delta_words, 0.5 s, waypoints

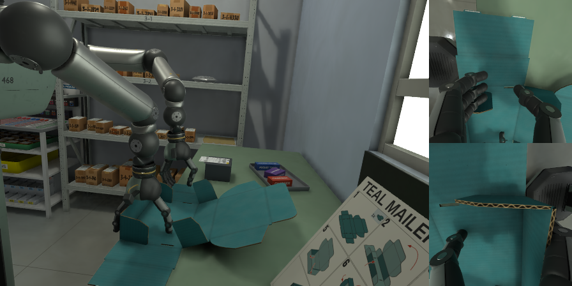R -165 401 659, 2 100 0, -99 2 12, 120, tips 0 -70 144, 23 69 147, 0 67 146, -23 68 147. L -95 354 875, 12 99 -2, 98 -13 -13, 46, tips 0 33 145, 23 -31 147, 0 -31 147, -23 -31 147. Base. Camera 1218, 2 23 97, 100 -7 0

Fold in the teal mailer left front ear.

R down 7 tipleft 1 close 14t500508503i500497500m500500501r500497501 L right 5 up 26 away 18 tipaway 1 cw 16 tipleft 2 open 1i500500500m500499500r500499500 B500500500
